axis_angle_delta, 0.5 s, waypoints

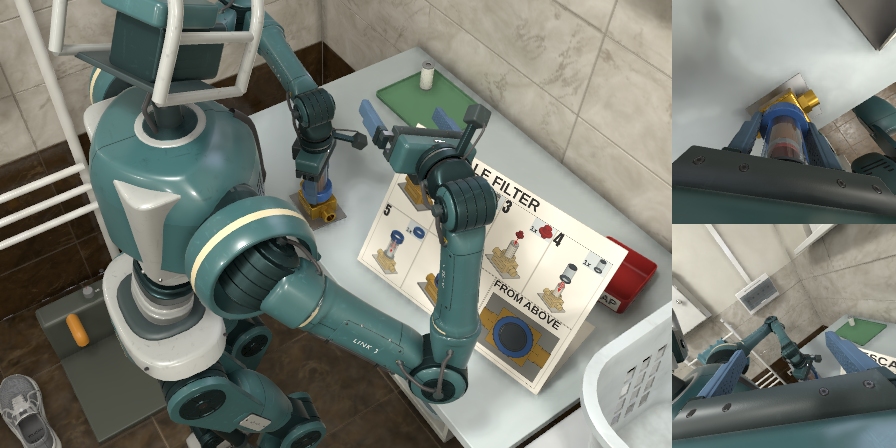R 324 -161 448, 21 97 -12, 91 -24 -33, 110. L 320 97 63, 1 0 -100, -75 -67 -1, 58. Base. Camera -161 -798 1134, 33 56 -76, 87 -50 0

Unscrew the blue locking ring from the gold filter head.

right position: 0.0 0.1 0.0
left position: -0.1 0.2 0.0; rotation: -0.01 0.00 1.00 61.8; gripper: 4.9
base: 0.0 0.0 0.0
